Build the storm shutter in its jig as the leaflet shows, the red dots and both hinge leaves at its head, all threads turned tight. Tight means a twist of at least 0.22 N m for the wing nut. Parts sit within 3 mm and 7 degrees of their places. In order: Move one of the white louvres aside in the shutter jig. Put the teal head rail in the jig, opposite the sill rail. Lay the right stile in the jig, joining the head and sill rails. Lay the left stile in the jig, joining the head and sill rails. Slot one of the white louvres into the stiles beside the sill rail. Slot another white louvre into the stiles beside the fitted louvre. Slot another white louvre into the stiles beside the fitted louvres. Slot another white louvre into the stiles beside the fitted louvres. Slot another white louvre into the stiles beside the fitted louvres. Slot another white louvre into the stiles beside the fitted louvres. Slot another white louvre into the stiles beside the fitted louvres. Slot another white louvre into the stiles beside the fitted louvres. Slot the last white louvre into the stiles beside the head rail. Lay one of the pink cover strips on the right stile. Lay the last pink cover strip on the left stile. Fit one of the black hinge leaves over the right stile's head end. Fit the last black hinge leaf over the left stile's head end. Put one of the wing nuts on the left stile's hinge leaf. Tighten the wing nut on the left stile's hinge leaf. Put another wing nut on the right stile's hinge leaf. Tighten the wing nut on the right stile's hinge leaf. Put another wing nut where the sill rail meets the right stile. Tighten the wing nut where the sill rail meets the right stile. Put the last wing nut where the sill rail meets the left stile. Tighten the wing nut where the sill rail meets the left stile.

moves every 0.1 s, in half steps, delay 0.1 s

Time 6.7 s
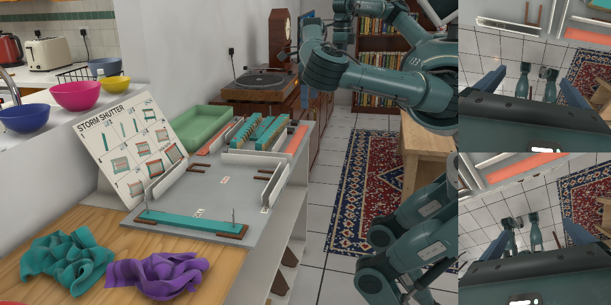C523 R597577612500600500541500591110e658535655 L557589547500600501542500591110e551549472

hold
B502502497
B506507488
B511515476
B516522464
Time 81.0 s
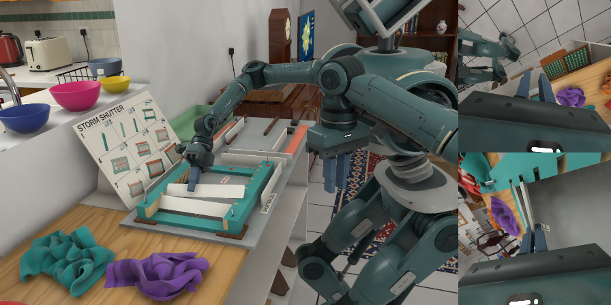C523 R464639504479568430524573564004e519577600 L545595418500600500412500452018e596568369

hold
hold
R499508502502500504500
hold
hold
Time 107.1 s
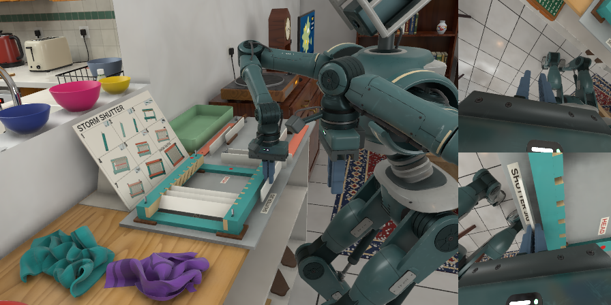C523 R522641520500600500406500534004e514558589 L545595418500600500501500600018e596567370

R487440502499512495500
R472452504494528487500
R455468505489544479500
R441484509484558476500
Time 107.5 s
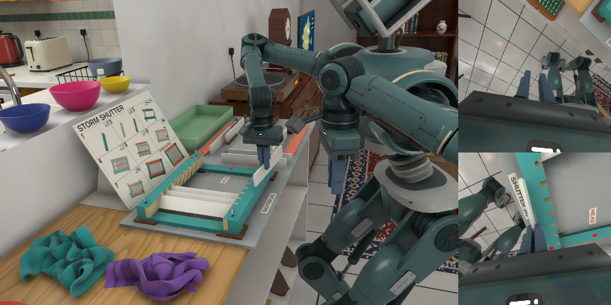C523 R518630521506600496412507547004e518553594 L545595418500600500501500600018e596567370

R433496506479564476500e519522542
R429500506477566477500
R424498506473566479500
R422496505470568484500
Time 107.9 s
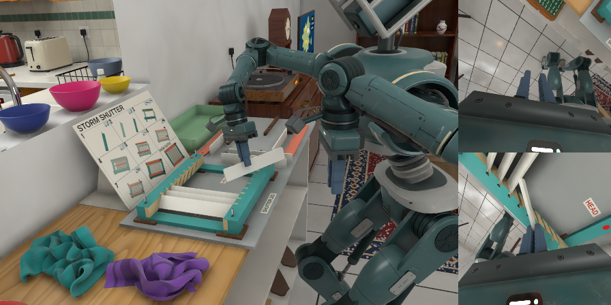C523 R504628522517595475446530578004e522558603 L545595418499600500501500600018e596568370

R422496505469568489500
R420496505467568492500
R417496506465566496500e526524534
R419498507467564501500e523518528
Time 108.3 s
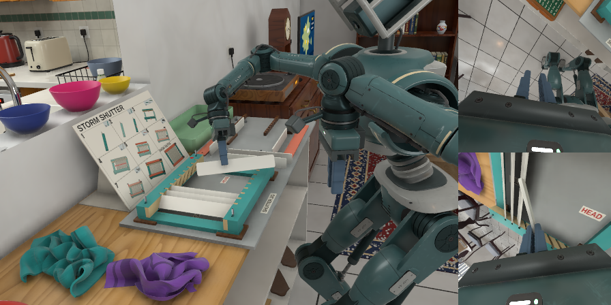C523 R487627523505585447491553584004e527565611 L545595418499600500501500600018e596568370

R423504507470562503500e521516524
R438516507476548504500e514516515
R456526506484534504500
R478530501491518504500 L500500500
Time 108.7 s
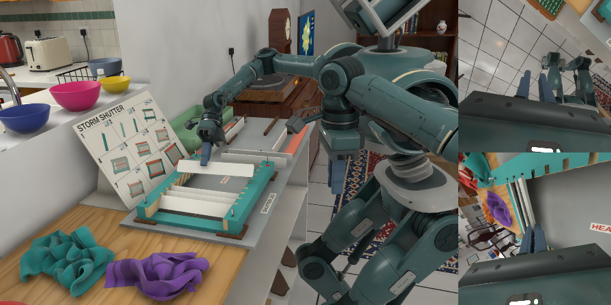C523 R472629524480572434521569569004e531568616 L545595418500600500501500600018e596567370

R493524500
R498514499
hold
R501500498
